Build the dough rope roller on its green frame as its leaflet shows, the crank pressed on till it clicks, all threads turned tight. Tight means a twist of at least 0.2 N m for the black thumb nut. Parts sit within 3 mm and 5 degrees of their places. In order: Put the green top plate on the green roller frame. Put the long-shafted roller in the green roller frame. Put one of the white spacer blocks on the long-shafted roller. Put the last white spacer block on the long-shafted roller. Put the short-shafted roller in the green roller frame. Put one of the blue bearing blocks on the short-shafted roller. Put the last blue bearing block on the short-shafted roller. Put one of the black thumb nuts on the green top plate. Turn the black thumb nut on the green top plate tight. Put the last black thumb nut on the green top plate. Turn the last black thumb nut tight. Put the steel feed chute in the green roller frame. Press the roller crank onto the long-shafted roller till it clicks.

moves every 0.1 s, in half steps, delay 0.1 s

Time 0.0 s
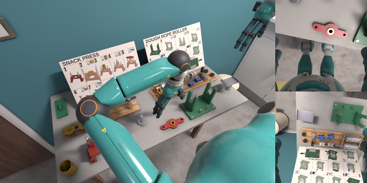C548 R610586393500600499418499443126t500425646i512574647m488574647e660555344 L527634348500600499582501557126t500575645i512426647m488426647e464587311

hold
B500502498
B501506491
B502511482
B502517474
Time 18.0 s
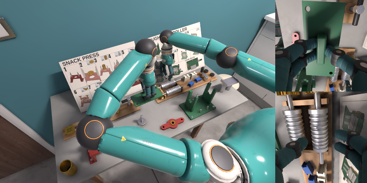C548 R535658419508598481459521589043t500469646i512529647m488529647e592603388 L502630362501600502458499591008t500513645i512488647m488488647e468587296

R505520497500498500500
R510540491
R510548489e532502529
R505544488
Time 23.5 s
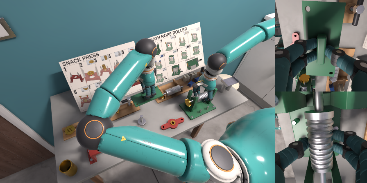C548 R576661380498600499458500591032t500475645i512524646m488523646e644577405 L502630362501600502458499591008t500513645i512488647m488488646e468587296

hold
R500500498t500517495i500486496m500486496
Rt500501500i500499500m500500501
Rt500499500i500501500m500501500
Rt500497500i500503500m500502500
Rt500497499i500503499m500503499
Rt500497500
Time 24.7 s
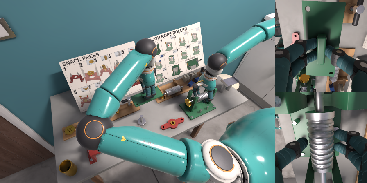C548 R576660380498600499458500591042t500470645i512529646m488529646e644576404 L502630362501600502458499591008t500513645i512488647m488488646e468588296

R502420500
R501416504e517462479
R501414510
R502424531
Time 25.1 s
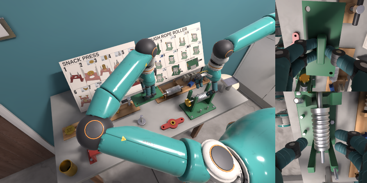C548 R576644380498600499458500591043t500469645i512529646m488530646e648569401 L502630362501600502458499591008t500513645i512488647m488488646e468588296

R505440559
R509462582501502498500
R510484596501504498500
R508498603e511516510
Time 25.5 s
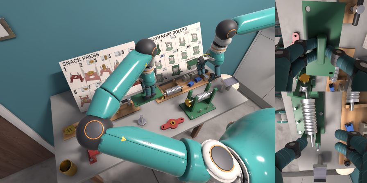C548 R577630392498600499459500591043t500469645i512529646m488530646e653568400 L502630362501600502458499591008t500513645i512488647m488488646e468588296

R508502605e504516509
R510506603501502498500e497520511
R509512601501504498500e493522512
R507528591e489524513
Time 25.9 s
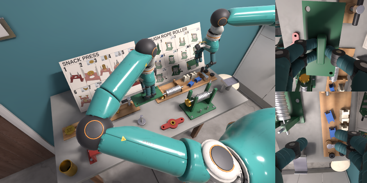C548 R580630415499600499460501592043t500469645i512529646m488530646e654572402 L502630362501600502458499591008t500513645i512488647m488488646e468588296

R506548581502502500500
R505564561
R503576543
R502578524
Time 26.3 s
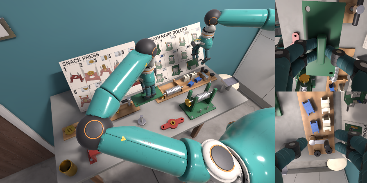C548 R582640432500600499462501592043t500469645i512529646m488530646e652579406 L502630362501600502458499591008t500513645i512488647m488488646e468587296

R501572510
R500550502e499514504
R500522500
hold
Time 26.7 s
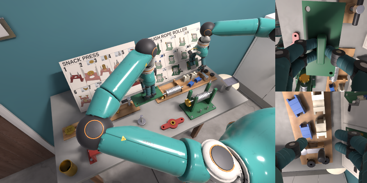C548 R582655435500600499462501592043t500469645i512529646m488530646e651586408 L502630362501600502458499591008t500513645i512488647m488488646e468587296

hold
hold
R500520500500498500500t500504500i500496500m500495500
R500542500500494500500
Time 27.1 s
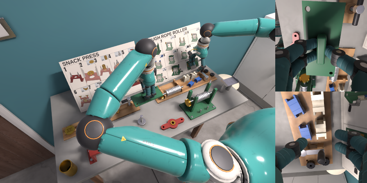C548 R582655436500600500462500592043t500469645i512529646m488530646e651585408 L502630362501600502458499591008t500513645i512488647m488488646e468588296

R502552500500494500500
R500546500t500503500i500498500
R500540500t500513497i500490498m500491498
R500530500t500503500i500497500m500497500
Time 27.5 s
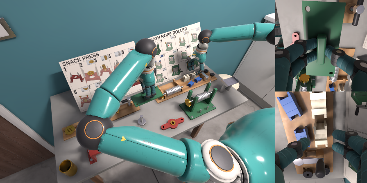C548 R582666435500600500459500591034t500474645i512525646m488525646e650591410 L502630362501600502458499591008t500513645i512488647m488488646e468588296

R500516500t500511497i500491498m500490498
R500504500t500494502i500504501m500504501
hold
Rt500491502i500506501m500507501
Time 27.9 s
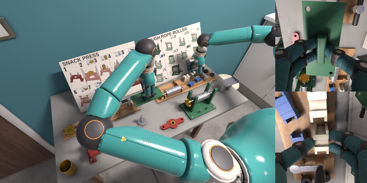C548 R582669436500600500459500591021t500481643i512519645m488519645e650592410 L502630362501600502458499591008t500513645i512488647m488488646e468588296

Rt500502501i500497501m500497501
Ri500496500m500496500
Ri500496500
Rt500505500i500495500m500495500
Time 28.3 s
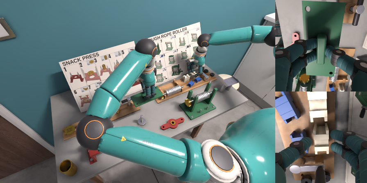C548 R582669436500600500459500591027t500477646i512521647m488522647e650592410 L502630362501600502458499591008t500513645i512488647m488488646e468588296

Rt500505500m500495500
Rt500505500i500496500
Rt500503499i500498499m500498499
Rt500509497i500494498m500494498
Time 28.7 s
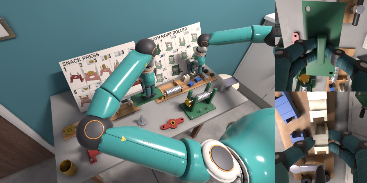C548 R582669436500600500459500591020t500481646i512518647m488518647e650592410 L502630362501600502458499591008t500513645i512488647m488488646e468588296

Rt500514494i500489496m500489496
Rt500516493i500488496m500488496
R500496498t500516493i500487495m500487495
R500470498
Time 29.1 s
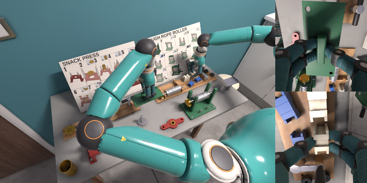C548 R582669436500600500459500591018t500483645i512518646m488518647e650592410 L502630362501600502458499591008t500513645i512488647m488488646e468588296

R500440500e502468491
R502420500502498500500
R503414495500496500500
R501412489500490500500
